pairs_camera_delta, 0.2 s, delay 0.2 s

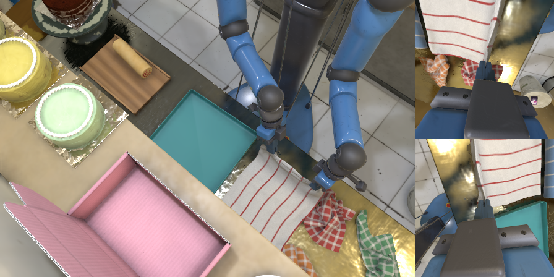R 216 34 1184, 15 68 72, -68 60 -43, 2. L 347 150 1135, -15 45 88, 68 -60 43, 2. Base. Camera 2078, -5 -33 -94

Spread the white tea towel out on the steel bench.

R: position x=+24 y=-12 z=+41 rotation rx=+5.0 ry=+4.6 rz=-1.9 grip=+2 | L: position x=+24 y=-12 z=+40 rotation rx=+4.9 ry=+4.5 rz=-1.8 grip=+1 | base forward=+0 left=+0 turn_left=+0.0
